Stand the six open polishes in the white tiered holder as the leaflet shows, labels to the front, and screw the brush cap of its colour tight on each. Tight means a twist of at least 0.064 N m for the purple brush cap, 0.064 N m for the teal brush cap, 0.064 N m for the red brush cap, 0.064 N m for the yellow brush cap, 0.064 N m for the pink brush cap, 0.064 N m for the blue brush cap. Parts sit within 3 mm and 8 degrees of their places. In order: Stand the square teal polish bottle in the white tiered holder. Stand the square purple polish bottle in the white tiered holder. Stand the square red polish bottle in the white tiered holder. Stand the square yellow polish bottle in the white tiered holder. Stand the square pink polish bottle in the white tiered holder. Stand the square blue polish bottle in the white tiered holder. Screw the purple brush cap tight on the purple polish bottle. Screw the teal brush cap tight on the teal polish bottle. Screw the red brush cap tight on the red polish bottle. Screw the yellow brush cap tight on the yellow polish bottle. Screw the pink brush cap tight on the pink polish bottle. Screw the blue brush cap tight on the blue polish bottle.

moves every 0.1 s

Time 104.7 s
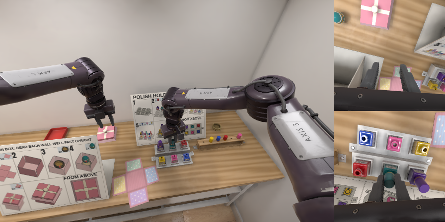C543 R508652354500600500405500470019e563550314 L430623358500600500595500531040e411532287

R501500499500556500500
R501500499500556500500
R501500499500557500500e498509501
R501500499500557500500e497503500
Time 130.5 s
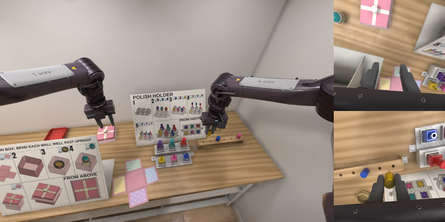C543 R553639359500600500401500485020e593540303 L430623358500600500595500531040e411532287

R461491484500453500500
R459494483500454500500
R457496482500454500500e474488509
R456498481500453501500
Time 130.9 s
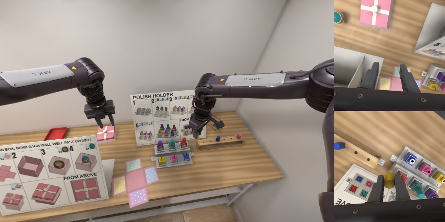C543 R538637353500600500429500430020e585535306 L430623358500600500595500531040e411532287

R455499481500453501500
R455500481500454500500
R456500482500454500500
R457502482500453501500
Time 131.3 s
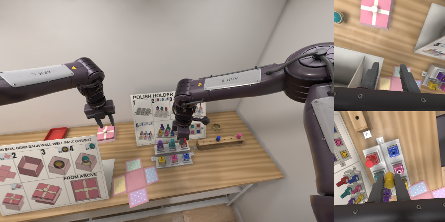C543 R518637345500600500494500400020e571531310 L430623358500600500595500531040e411532287

R460505483500453501500
R464508484500453500500e466501504
R469512487500454500500e468507504
R475516489500458501500
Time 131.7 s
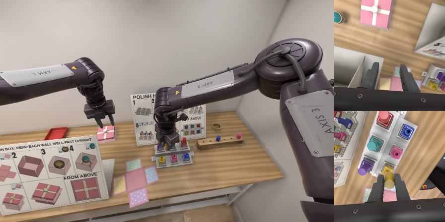C543 R499640338500600500568499427020e557530311 L430623358500600500595500531040e411532287

R484517493500467501500
R493515496500477500500
R499508498500488500500
R501501499500496501500
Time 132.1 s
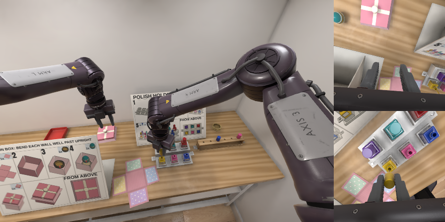C543 R494647336500600499590499457020e551532311 L430623358500600500595500531040e411532287

R501499499
hold
R501500499
R501506499
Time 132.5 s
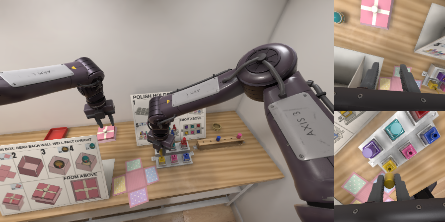C543 R494647336499600499591500458020e551532312 L430623358500600500595500531040e411532287

R501512499501500500500
R501517499
R501518499
R501515499
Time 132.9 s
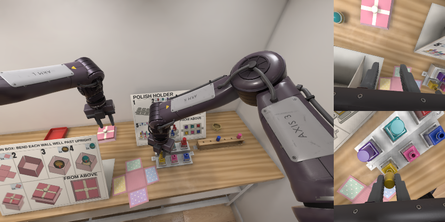C543 R494654336500600500591500458020e549537313 L430623358500600500595500531040e411532287

R501511498
R501508498
R501506499500503500500
R501503500500517500500
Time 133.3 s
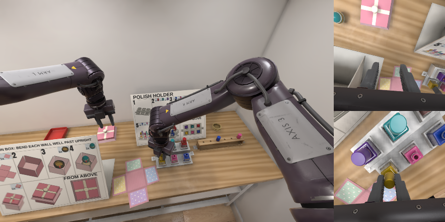C543 R494658336500600500590500457020e548540313 L430623358500600500595500531040e411532287

R501501499500532500500
R501500499500544500500
R501500499500552500500
R501500499500555500500
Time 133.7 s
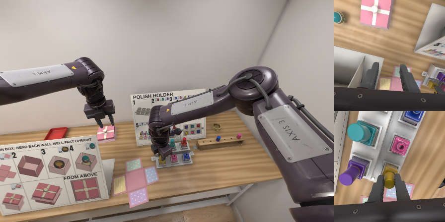C543 R494658336500600500546500411020e552546314 L430623358500600500595500531040e411532287

R501500498500555500500
R501500498501556500500
R501500498500556500500
R500500498500555501500
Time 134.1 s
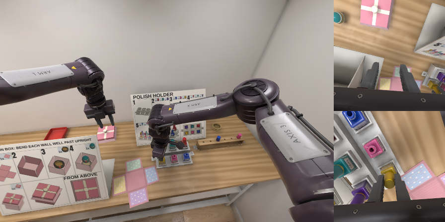C543 R494658336500600500463500407020e556553315 L430623358500600500595500531040e411532287

R501500498500555500500
R500500498500555500500e502514499
R500500498500555500500
R500500499500556500500
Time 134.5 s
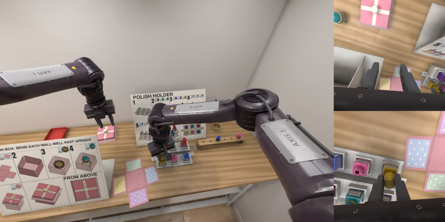C543 R494659336500600501406500466020e559560314 L430623358500600500595500531040e411532287

R500500499500556500500
R500500499500555500500e498509499
R500500498500555501500e498502500
R500500498500556501500e499501500
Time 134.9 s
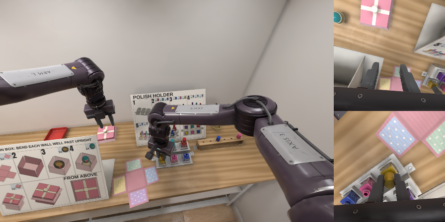C543 R494659336501600500408500539020e560564314 L430623358500600500595500531040e411532287

R500500498500555500500e496504500
R500500499500555500500e496502500
R500500499500555500500e496502500
R500500499500556501500e498501500
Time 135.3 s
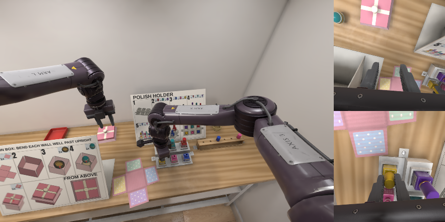C543 R494659336501600500479500598020e560564314 L430623358500600500595500531040e411532287

R501500499500556501500e499502500
R501500499500555501500e497498501
R500500499499555500500
R500500499500556500500e496504500
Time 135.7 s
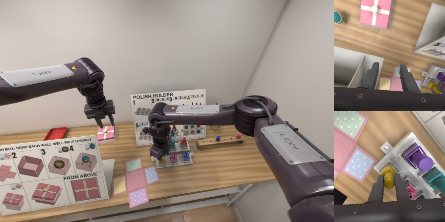C543 R494659336500600500560500580020e560565314 L430623358500600500595500531040e411532287

R501500498500555500500e498502500
R501500499500548501500
R501500499500539501514
R501500499500523500508
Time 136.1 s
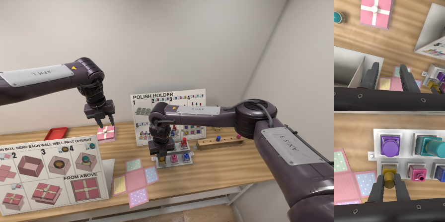C543 R494659336500600500598500519020e561567313 L430623358500600500595500531040e411532287

hold
hold
hold
hold
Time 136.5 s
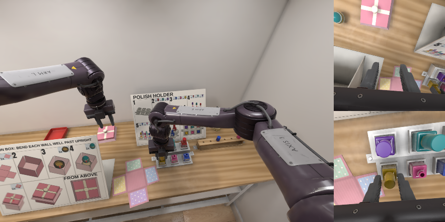C543 R494659336500600500599500512028e561568313 L430623358500600500595500531040e411532287

R501499498500497500500
R501499498500483500500
R500499499500467500500
R500499499500454501500e496489502
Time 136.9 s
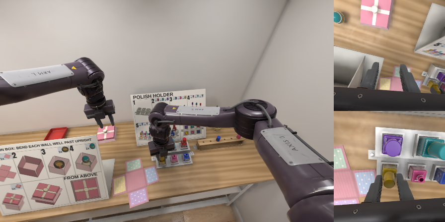C543 R494659336500600500595500530028e560566314 L430623358500600500595500531040e411532287

R500499500500446501500
R501499499500444500500e493485502
R501499499500443500500
R500499499500443500500
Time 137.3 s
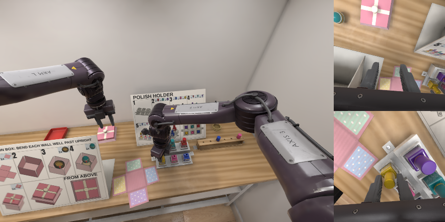C543 R494659336500600499533500594028e558560315 L430624358500600500595500531040e411532287

R501499498500443500500e492483500
R501499499500443501500
R500499499500444501500
R501499499501444500500
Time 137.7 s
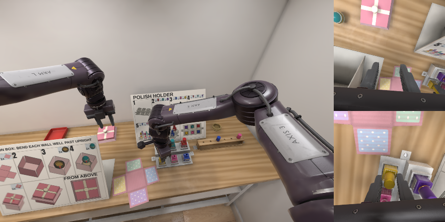C543 R494659336500600499449501586028e556553315 L430624358500600500595500531040e411532287

R501499499501443500500e488483499
R501499499500443500500
R501499499500443500500e492490499
R501499498500444501500
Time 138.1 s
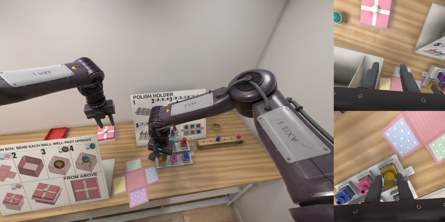C543 R494659336500600500401500515028e552546314 L430623358500600500595500531040e411532287

R501499499500444501500e498499500
R501499500500443500500e498502500
R501500499500443500500e498504500
R500499499500443500500e498501500
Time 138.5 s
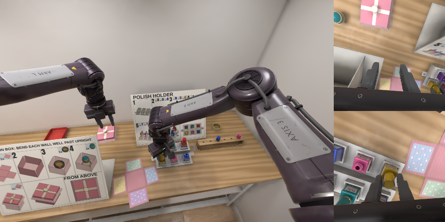C543 R494659336500600500425500434028e551545314 L430623358500600500595500531040e411532287

R501499499500445500500e498501500
R501499499500450500500e499503500
R501499498500460500472
R501499499500477501500e498500500
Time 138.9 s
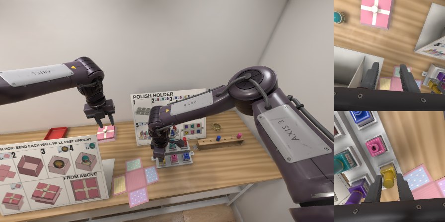C543 R494658335501600500490500401028e551544314 L430623358500600500595500531040e411531287

hold
R501499499500499500500
hold
hold
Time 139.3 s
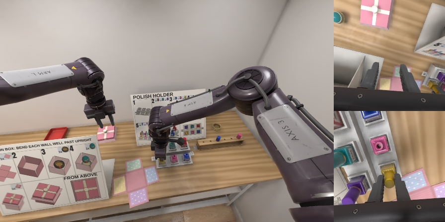C543 R494659336500600500497500400020e551545314 L430623358500600500595500531040e411532287

hold
hold
R501499499500517500500
R501500499500535500500
R501500499500547500500
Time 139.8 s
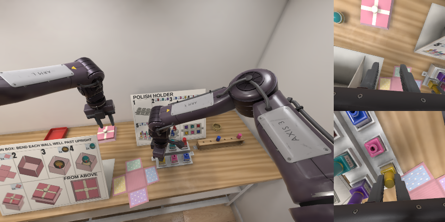C543 R494659336500600500471500404020e553547314 L430623358500600500595500531040e411532287

R501500499500554500500
R501500498500556500500
R501500498500557500500
R501500498500557500500
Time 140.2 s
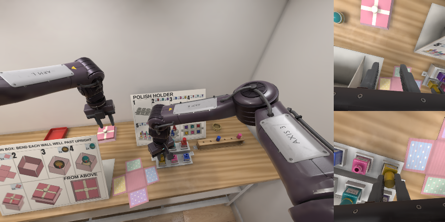C543 R494659336500600500414500449020e557555315 L430623358500600500595500531040e411532287

R501500499500556500500
R501500498500557500500e502515499
R501500498499557500500
R501500498499557500500
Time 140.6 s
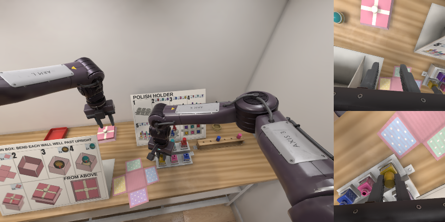C543 R494659336500600500410500543020e560562314 L430623358500600500595500531040e411532287

R501500498500557500500e498513499
R501500498500557500500e497504500
R501500498499556500500e497501500
R501500498499557500500e497500500
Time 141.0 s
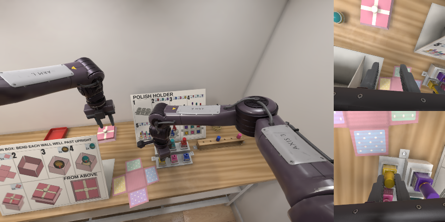C543 R494659336500600501475499597020e560565314 L430623358500600500595500531040e411532287

R500500498499557500500e495504500
R500500498499557500500e495504500
R500500498499557500500e496500500
R500500498499557500500e499501499
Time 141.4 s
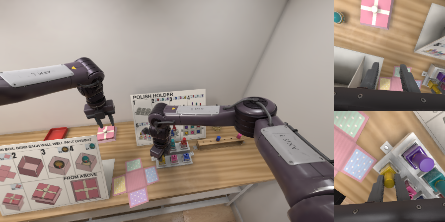C543 R494659336500600501559499581020e560565314 L430623357500600500595500531040e411532287

R500499498500556501500
R500499498500550501500
R500500499500541501500e499508499
R500500500500525500500
